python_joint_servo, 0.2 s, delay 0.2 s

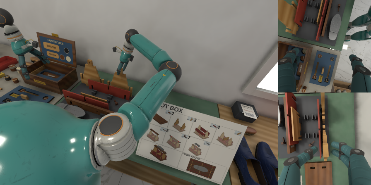R joints 107 58 -72 78 106 -83 55, 592 -148 220, 8 25 -97, 98 -20 3, 35, tips 0 -27 145, 12 25 146, -12 25 146. L joints 85 84 -39 112 -66 97 -127, 424 248 271, 1 -26 -97, -100 1 -1, 126, tips 0 75 145, 12 -74 147, -12 -74 147. Torso joints 442. Base. Camera -151 -279 711, 75 0 -66, 9 -99 11
right.servo_j([1.871, 1.013, -1.261, 1.358, 1.842, -1.447, 0.966])
right.gripper.move(0.035)
right.move_thumb(0.000, -0.027, 0.145)
right.move_index(0.012, 0.025, 0.146)
right.move_middle(-0.012, 0.025, 0.146)
left.servo_j([1.485, 1.466, -0.678, 1.946, -1.152, 1.692, -2.209])
left.gripper.move(0.126)
left.move_thumb(0.000, 0.075, 0.145)
left.move_index(0.012, -0.074, 0.147)
left.move_middle(-0.012, -0.074, 0.147)
torso.move(0.442)
base.move(0.000, 0.000, 0.000)

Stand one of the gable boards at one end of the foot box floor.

right.servo_j([1.818, 1.011, -1.266, 1.386, 1.811, -1.395, 0.970])
right.gripper.move(0.025)
right.move_thumb(0.000, -0.022, 0.145)
right.move_index(0.012, 0.022, 0.146)
right.move_middle(-0.012, 0.022, 0.146)
